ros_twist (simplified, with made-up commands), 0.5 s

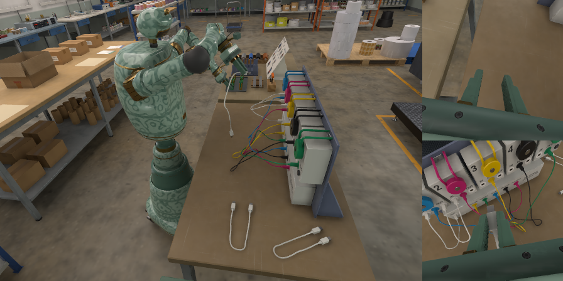R 477 -58 1293, 64 -19 -74, -28 -96 0, 15. L 371 401 1019, 66 0 -75, 0 -100 -1, 32. Base. Camera 526 -1124 1674, -17 80 -58, 98 17 -5

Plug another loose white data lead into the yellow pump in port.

right_twist: {linear: {x: 0.005, y: 0.070, z: -0.002}, angular: {x: 0.00, y: 0.00, z: 0.00}}
right_gripper: {position: 0.000}
left_twist: {linear: {x: 0.000, y: 0.000, z: 0.000}, angular: {x: 0.00, y: 0.00, z: 0.00}}
left_gripper: {position: 0.032}
cmd_vel: {linear: {x: 0.000, y: 0.000}, angular: {z: 0.000}}
